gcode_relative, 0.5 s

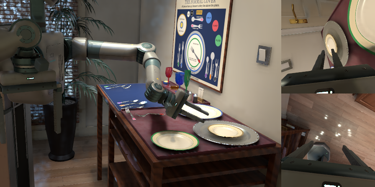R 274 -551 221, 0 0 -100, -77 -64 0, 128. L 795 61 95, 89 14 -42, -42 -6 -91, 28. Base. Camera 624 -1240 532, -9 96 -26, 99 11 4

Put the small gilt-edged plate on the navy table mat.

T2 G91 G1 X1.1 Y1.4 Z-4.2 A0.0 B0.0 C0.0 S68.3
